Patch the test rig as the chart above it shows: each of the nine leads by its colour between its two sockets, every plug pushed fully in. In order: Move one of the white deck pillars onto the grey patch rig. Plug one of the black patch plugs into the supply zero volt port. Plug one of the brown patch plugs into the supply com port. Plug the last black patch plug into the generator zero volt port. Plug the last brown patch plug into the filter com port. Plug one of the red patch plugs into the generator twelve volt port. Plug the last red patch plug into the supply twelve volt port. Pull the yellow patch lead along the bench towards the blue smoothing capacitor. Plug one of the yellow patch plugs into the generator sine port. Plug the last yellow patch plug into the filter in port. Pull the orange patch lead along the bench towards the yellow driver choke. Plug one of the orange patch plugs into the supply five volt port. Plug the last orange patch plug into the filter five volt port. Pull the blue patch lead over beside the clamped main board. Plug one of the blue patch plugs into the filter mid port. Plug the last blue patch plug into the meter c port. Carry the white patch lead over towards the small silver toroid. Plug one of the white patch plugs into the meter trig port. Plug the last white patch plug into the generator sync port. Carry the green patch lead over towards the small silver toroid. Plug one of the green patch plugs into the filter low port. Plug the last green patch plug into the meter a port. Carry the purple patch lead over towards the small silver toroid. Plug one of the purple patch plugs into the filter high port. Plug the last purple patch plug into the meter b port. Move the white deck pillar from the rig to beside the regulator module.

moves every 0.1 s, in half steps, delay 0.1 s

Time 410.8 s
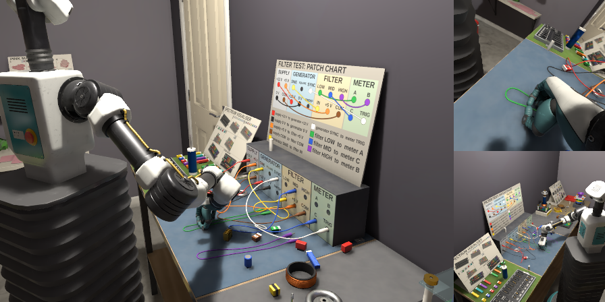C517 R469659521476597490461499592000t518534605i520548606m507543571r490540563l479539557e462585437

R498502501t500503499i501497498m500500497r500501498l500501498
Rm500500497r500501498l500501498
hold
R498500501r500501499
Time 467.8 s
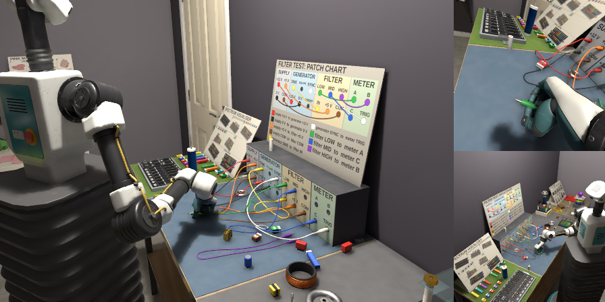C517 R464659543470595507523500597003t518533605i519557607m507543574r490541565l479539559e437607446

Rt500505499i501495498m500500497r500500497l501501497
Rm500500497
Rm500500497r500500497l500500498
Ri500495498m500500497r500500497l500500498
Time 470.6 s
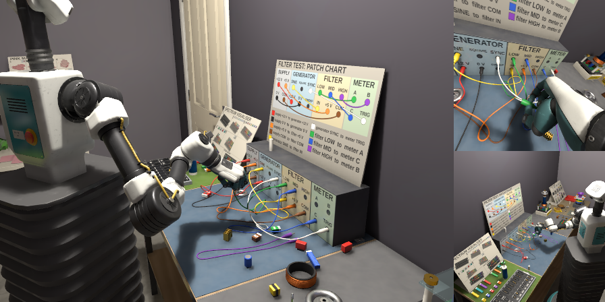C517 R503624524509595528597498476000t518535606i519556608m507545563r490543556l478542551e451597441

R572488452500558500500t502514492i503486491r500501500
R574492448500560500500t502516491i503485490
R578496447500560500500t502515492i503486491
R582506447500558500500t502513493i503487492
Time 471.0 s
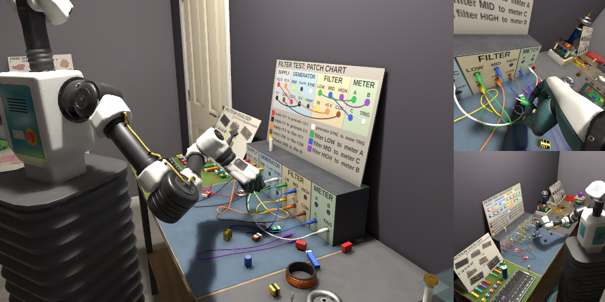C517 R518623514520595523579499439000t519535606i519556608m507545563r490543556l478542551e463588442

R588514447500554500500t502514492i503486491
R590524451500546500500t502516491i504485490
R591532458500538500500t502518489i504483488
R587536473502526499500t502519489
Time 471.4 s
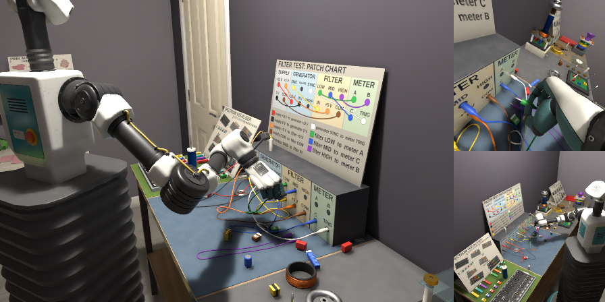C517 R536625503527595515551499414000t519535606i519556608m507545563r490543556l478542551e468586448

R579534489502516499500
R563526501
R545520507
R523510508
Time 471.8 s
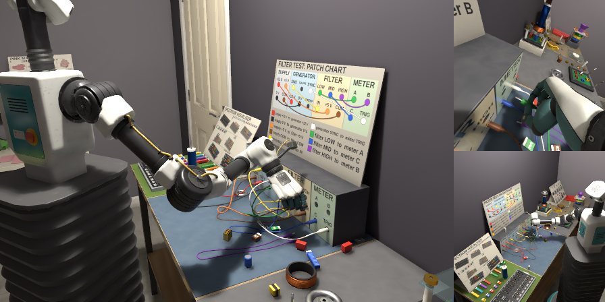C517 R552633499528595512539501408000t519536606i519556608m507545563r490543556l478542551e469592461

hold
Rt501517490i503484489
Rt501512493i503488492m500500499r499500499
Rt500508496i502491495
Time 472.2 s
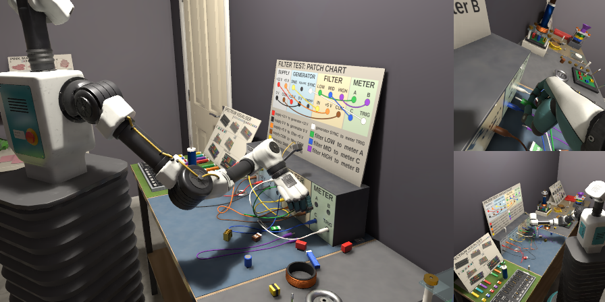C517 R555634500528595512539500408000t519536606i519556608m507545563r490543556l478542551e469593465

hold
hold
R497496500
R499494498
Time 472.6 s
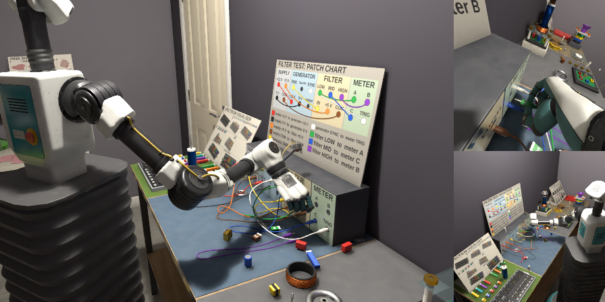C517 R555634500529595512540500408001t519535606i520556608m507545562r489543555l478542551e469594465

hold
hold
hold
R501498502
R504498502
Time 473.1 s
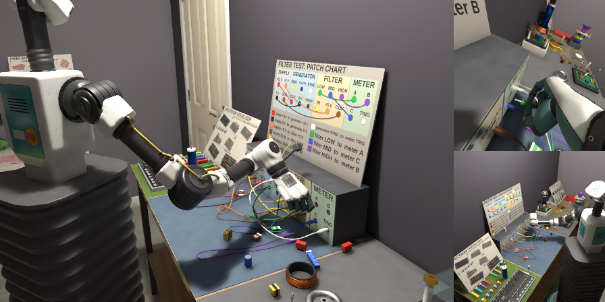C517 R555634499529595512540500408001t518535606i520556608m507545562r489543555l478542551e469593464

R508498501
R508498501
R508500501
R507498502
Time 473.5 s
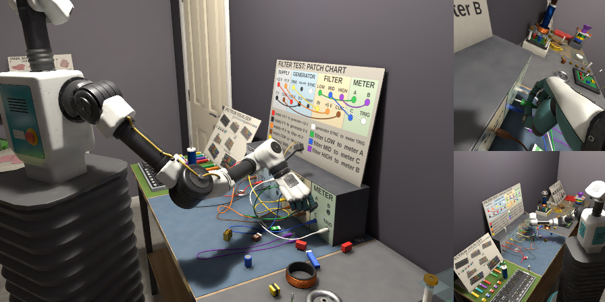C517 R557634499529595512540500408001t518535606i520556608m507545562r489543555l478542551e469593466

R505496504
R505496504
R502496503500504503500
R502494503498506504500t502509496m500500501
